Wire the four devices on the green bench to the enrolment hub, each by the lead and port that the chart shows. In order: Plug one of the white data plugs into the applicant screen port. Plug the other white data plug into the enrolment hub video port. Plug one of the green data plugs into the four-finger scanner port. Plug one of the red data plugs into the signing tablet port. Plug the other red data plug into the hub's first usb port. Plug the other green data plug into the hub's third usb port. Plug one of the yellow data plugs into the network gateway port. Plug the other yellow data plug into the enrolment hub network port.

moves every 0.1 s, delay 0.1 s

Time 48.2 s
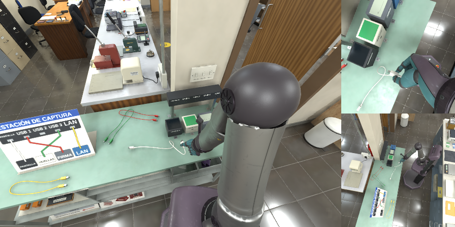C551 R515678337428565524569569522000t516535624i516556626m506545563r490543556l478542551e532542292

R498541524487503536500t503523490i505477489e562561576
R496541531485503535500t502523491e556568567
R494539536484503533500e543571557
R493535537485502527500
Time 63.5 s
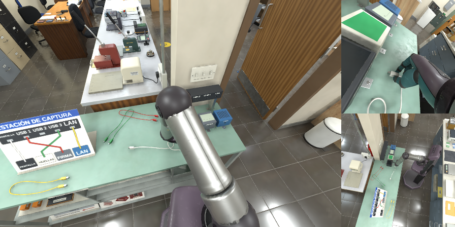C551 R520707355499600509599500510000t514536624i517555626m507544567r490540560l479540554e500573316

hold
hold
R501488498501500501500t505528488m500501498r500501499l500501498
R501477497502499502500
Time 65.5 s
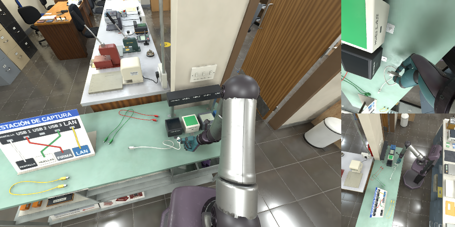C551 R511698355402517513517599497000t515536624i517555626m507545563r490543556l478542551e549575329

R494510519496501511500
R494509520
R496506515
hold
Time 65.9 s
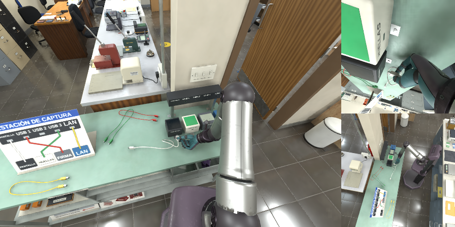C551 R509701360401508513507600493000t515536624i517555626m507545563r490543556l478542551e551582333

hold
R500499500
hold
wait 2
R501500500500499501500
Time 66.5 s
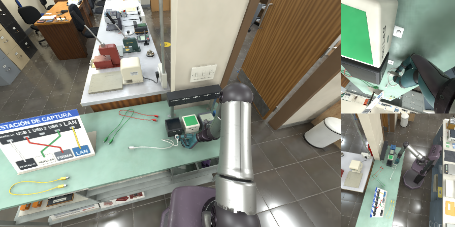C551 R508701362401508513507599493000t515536624i517555626m507545563r490543556l478542551e550584334

R501500501500497501500
R501501502499496501500
R500500502499495501500
R499501502499495501500
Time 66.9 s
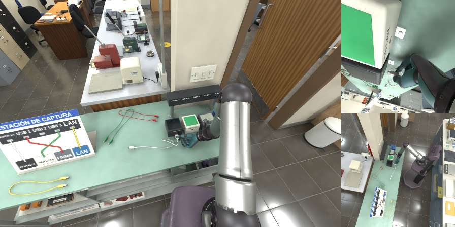C551 R509702362401507510506600493000t515536624i517555626m507545563r490543556l478542551e550584334

R499500502499495501500
R500500502499495501500
R500500502500495501500t506528487
R500501502500495502500
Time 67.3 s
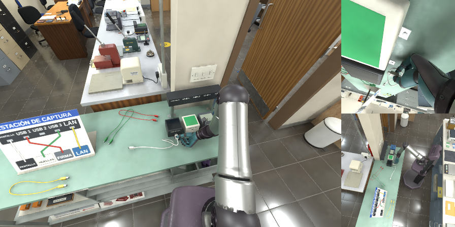C551 R508702363400506504506599492000t515536624i517555626m507545563r490543556l478542551e549586335

R500501502500496502500
R500500503499497501500
R499499504
R499499504
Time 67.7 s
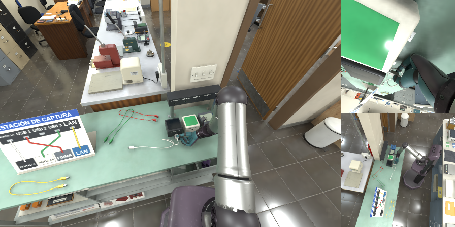C551 R508702364400505500505600491000t517536624i517556626m507545563r490543556l478542551e549588336

R499500503
R500499502
R500499502
hold
R501498502
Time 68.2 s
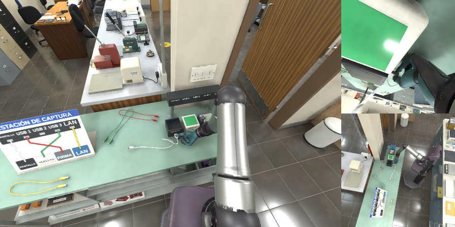C551 R508702365400505499505599491000t516537624i517556626m507545563r490543556l478542551e548589336

R501498503
R500498503
R499498504
R498499506
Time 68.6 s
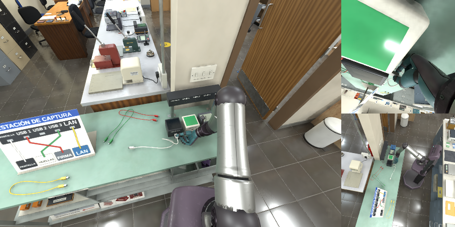C551 R508702366400505499505599491000t516537624i516556626m507545563r490543556l478542551e548589336

hold
hold
R499498505
hold
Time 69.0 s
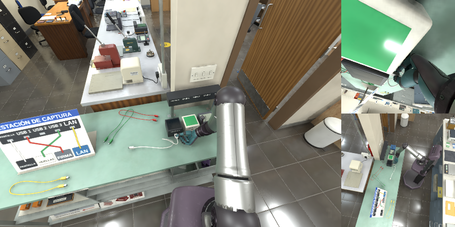C551 R507702366400505499505599491000t514537623i516557626m507545563r490543556l478542551e548589337

hold
R499497506t508530485i507467482
R498496507t508532484i507466481
R498496510
R497495512
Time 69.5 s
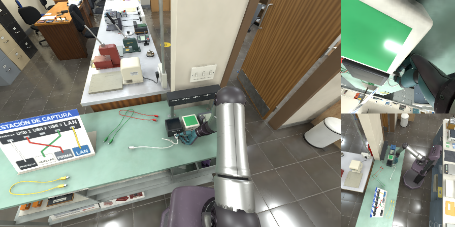C551 R507702367400505498505599490000t514538623i516557626m507545563r490543556l478542551e548589337

R496495514t505532484
R496495515
R496495514
hold
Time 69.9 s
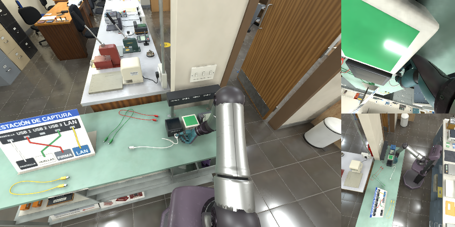C551 R507701369400505498505599490000t508541622i516559626m507545563r490543556l478542551e547589337

hold
hold
R498496506502501502500i508463479
R498495506
R498495507501501503500
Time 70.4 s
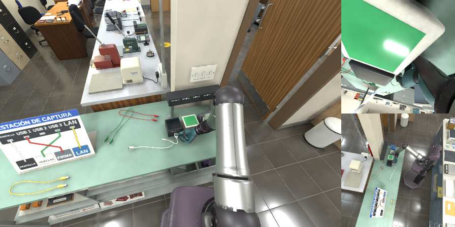C551 R507702369400505499505599490000t507541622i516559626m507545563r490543556l478542551e547589337

R498494508501501503500
R498495509
R497494510
hold
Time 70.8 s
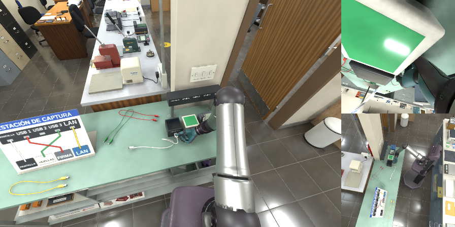C551 R507701369400503499503599489000t508541622i515559626m507545563r490543556l478542551e548590337

hold
R497495509
hold
hold
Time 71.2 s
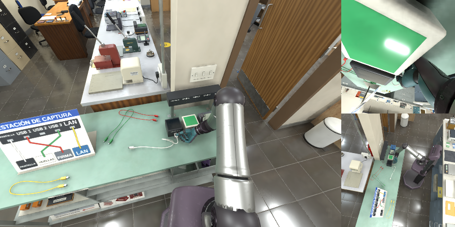C551 R507701370400503499503599489000t507542621i515560626m507545563r490543556l478542551e548590337

R497495509t512529485i508460478
R496495509
R497495510
R498495511
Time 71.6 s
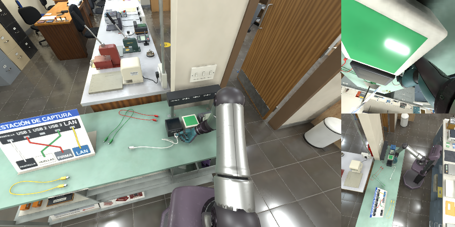C551 R506701370400503499503599489000t506543621i515560627m507545563r490543556l478542551e548590337

R497495511
R496494512
R496494511
hold
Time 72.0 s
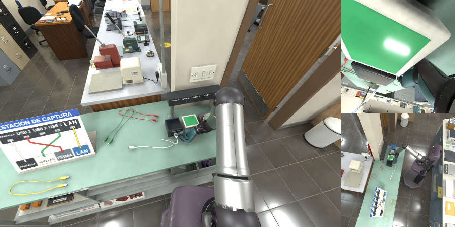C551 R506701371400503499503599489000t504544621i515560627m507545563r490543556l478542551e547591338

hold
R498496507t511521491i506468485
R499498504t504507498i502488497
R500500501t500499500i500501500
R501501498t501497500i500503500
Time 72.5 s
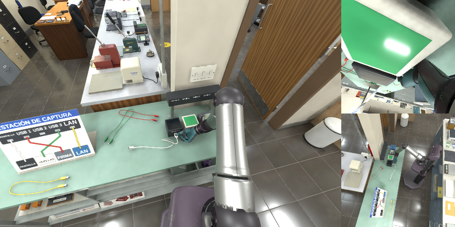C551 R506701371400503499503599489000t502543621i515561627m507545563r490543556l478542551e548591338

R502502496t501495500i499505499
Rt508491502i499505499m500498503r500498503l500499504
R501500497t512490503i500502499m500499507r500499503l500499503
Rt511493503i500499500m500499507r500498506l501498506
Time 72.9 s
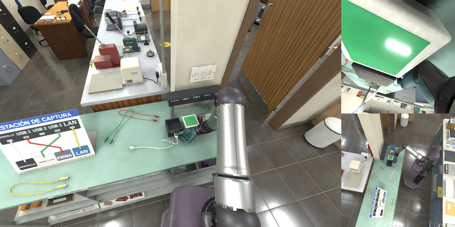C551 R507702370400502499502600491004t504536621i515566626m507544564r490542557l478541552e549591337

R501499497501501500500t505497502i500498500m500500503r500500504l500499503
R501499497501502500500m500500502r500500504l500500503
R501499496501503499500m500500502r500500502l500500502
R501499496501503499500r500500502
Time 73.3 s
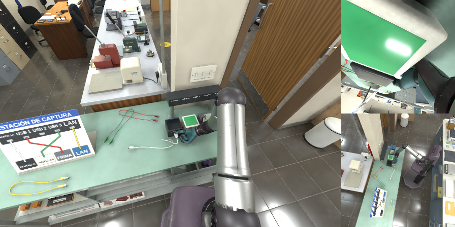C551 R507702369400502500502600491010t514529625i515565626m507543570r490541563l478540557e549591337

R501499496501503499500m499500502l501500501e498497499
R501499496501503500500m499500502r500499501l501500501
R501499496500503500500m500500502r500499501
R501499496501503500500m500501502r500499501
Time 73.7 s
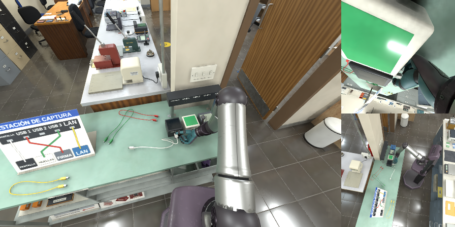C551 R507702369400503504503600492010t514529625i515565626m506543572r490541565l479540559e549589336

R501499496501503499500
R501499496501503499500
R501499496501503499500
R501499496501503500500
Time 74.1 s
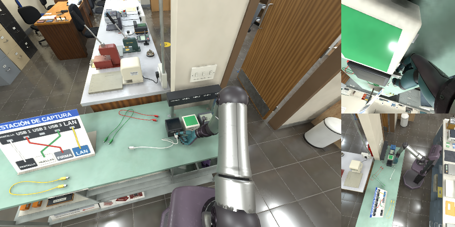C551 R507702368400504508503600493010t514529625i515565626m506544574r490540566l479539559e550588336

R501499496501503500500
R501499496501503499500
R501499496500503499500
R501499496500503499500
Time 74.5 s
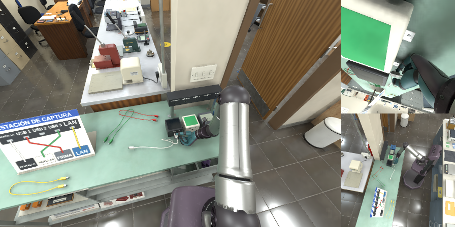C551 R507702367401504511503600494010t514529625i515565626m506544574r490540566l479539559e551587335

hold
hold
hold
hold
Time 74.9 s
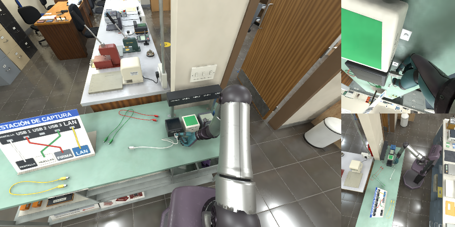C551 R507702366401505514504600493010t514529625i515565626m506544574r490540566l479539559e551586335

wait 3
Rt501506500i501493500
hold
Rt500506500i501492500
Rt500506499i501492499
Rt500502499i500496499
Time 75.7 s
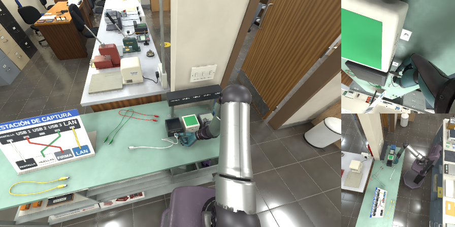C551 R507702366401505514504600494002t515535625i516559626m506544574r490540566l479539559e551586335

Rt502514495i503485494m500500498r500500499l500500499
Rt503526489i505474488m500500497r500500497l500500497
Rt504534483i506467481m500500497
Rt504533484i506468482m500500497r500500497l501500498
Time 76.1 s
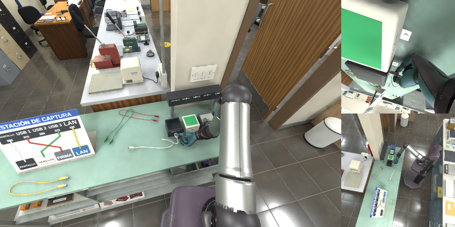C551 R507702366401505514504600493000t515536624i517556626m506544573r490540564l479540558e551586335

Ri506467482m500500497r500500497l501501498
Rm500500497l501501498
Rm500500497r500500497l500500498
Rm500500497l500500498
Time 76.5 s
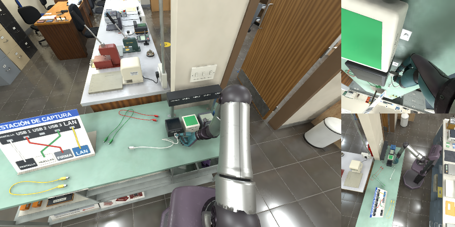C551 R507702366401505514504600493000t515537624i516556626m506544568r490540561l479540555e551586335

Rm500500497r500501497l500500498
hold
R500498500t505533483i507466481m500500497l500501498
R499498502
R499497504m500501498r500501499
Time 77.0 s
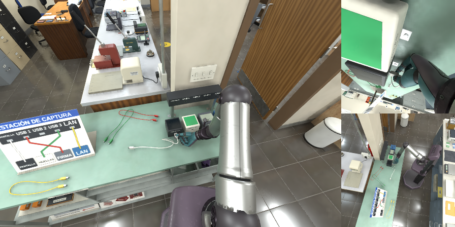C551 R507702366401505514504600493000t515537624i516556626m506544565r490541557l479541552e551586335

R498497506
R498497507
R498497508t506532484r499501499
R498496509
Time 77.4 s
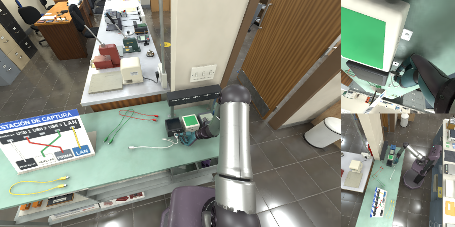C551 R507702367401505514504600493000t514538623i516557626m506545563r490542556l478541551e550586335

R497496509
hold
hold
R499497506502501501500
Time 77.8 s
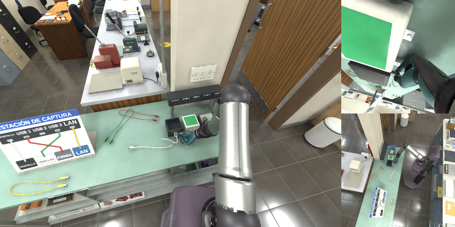C551 R507702368401505513504600493000t514538623i516557626m506545563r490542556l478541551e550586335

hold
hold
hold
R499497503t504516494i504481492
R500497500t500499500i500499500
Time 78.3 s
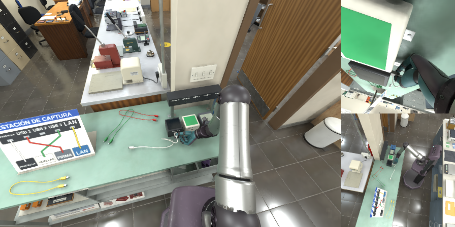C551 R507702368401505514504600493000t513538623i516557626m506545563r490542556l478541551e550587336

R500497497t500498500i499502500
R501497494t500495500i498503499
Rt501492500i499506498m500500502r500499502l500499501
Rt501494501m500497504r501497503l501497503
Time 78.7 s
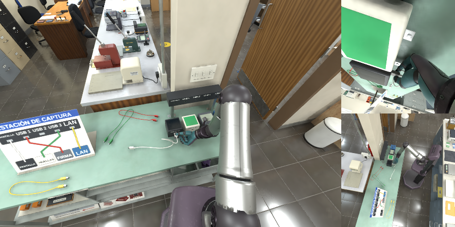C551 R507701368401505514504600494002t513536623i516562627m506545563r490542556l478541551e551586334

R501498498i499503499m500500505r500499506l501498505
R502498498t501499501i499499500m500498505r500500504
R509497497i500498500m500500507r500500503
R516497494r500500502l500500502
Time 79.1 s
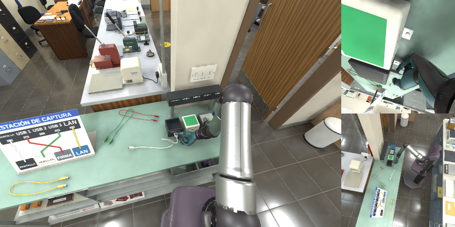C551 R507701367401504514504600494010t514530624i515566625m506543568r490540561l479539556e551585334

R522495490i500498500r500500502
R524494486m500501502r500500502l500500502
R520494485r500500502e507493496
R515494486r500500502l500500502
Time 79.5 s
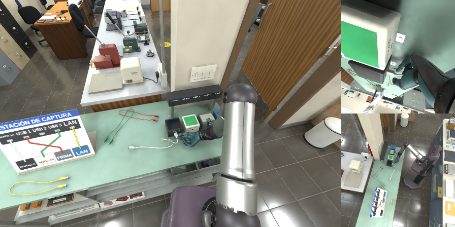C551 R513699364401505515504600494009t515530625i515564625m506543573r490540564l478539558e554584333

R508496490
hold
hold
hold
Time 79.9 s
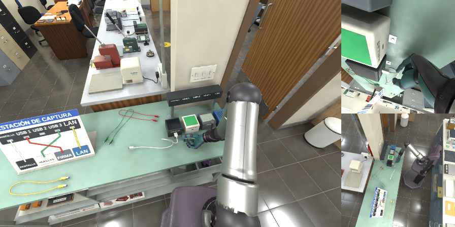C551 R517698361401505514504600494009t515530625i515564625m507544574r490540566l478539560e556582332

R496495491501495495500t501497500i500502500
R489491483502490489500
R478486475505484481500t500498500i500502500
R469484473508479477500
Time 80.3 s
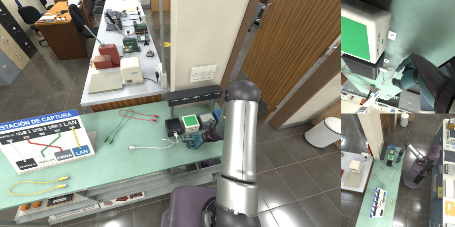C551 R515697357401511508511599496012t515527625i515565625m507544574r490540566l478539560e553579331

R462484476512475475500
R457485481515472476500
R453487487517471478500
R450489491519470480500
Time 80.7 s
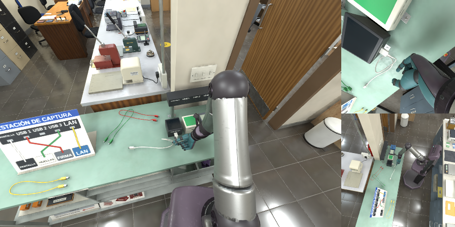C551 R503693349410540484537591517013t515527625i515566625m507544574r490540566l478539560e536565323

R447491495522470482500
R445493497523471483500
R443495500525471485500
R441496502526472487500
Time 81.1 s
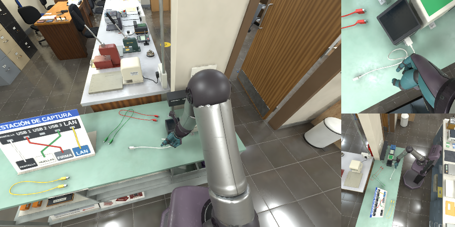C551 R485691347430564468542573553013t515527625i515566625m507544574r490540566l478539560e519558312

R438499504528472489500
R437501505529473491500
R436504505531474493500
R438507504531475494500
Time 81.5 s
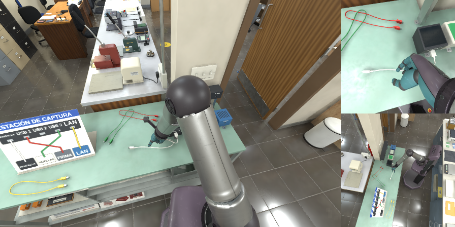C551 R465692348449582472527546585013t515527625i515566625m507544574r490540566l478539560e507558306

R442509503531476496500
R448511501528478498500
R460510499523483500500
R473508498517488500500
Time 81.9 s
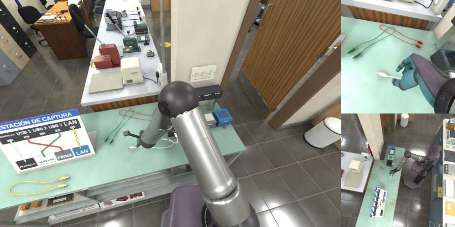C551 R446696350459591489502512599013t515527625i515566625m507544574r490540566l478539560e502565311

R486505498511493501500e496515510
hold
hold
R501500499500500500500
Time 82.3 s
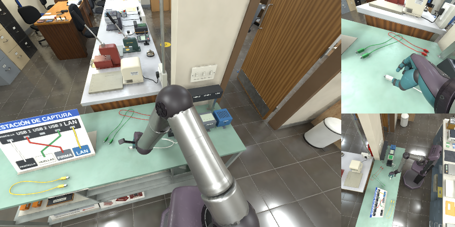C551 R441697350459591497493500600013t515527625i515566625m507544574r490540566l478539560e500571314

hold
hold
hold
R500509498500501500500
